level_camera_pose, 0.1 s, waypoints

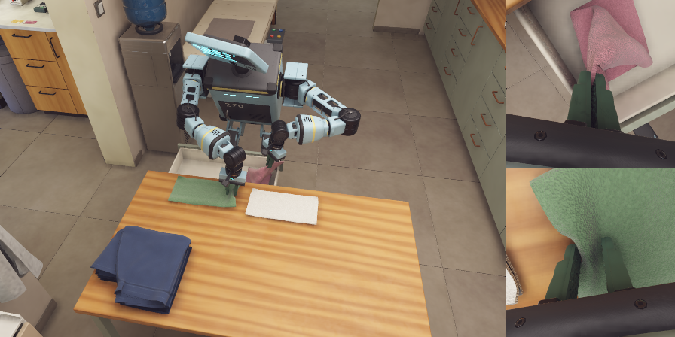R -99 1216 1113, -10 99 -2, -99 -10 13, 24. L 72 1196 1269, -19 98 2, -63 -14 76, 3. Base. Camera 2033, 0 69 72, 100 0 0
R475804528490599498401490513024 L518799567481598502437486576003 B500500500

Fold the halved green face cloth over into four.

R475805528490599498401490513019 L518799567480598503437485576000
